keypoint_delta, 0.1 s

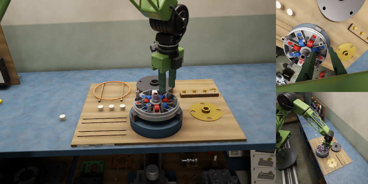R 83 419 713, 0 100 0, 71 0 71, 40. Base. Camera 538, -2 51 86, 100 4 0

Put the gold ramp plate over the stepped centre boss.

R524481501496500496506500506 B500500500
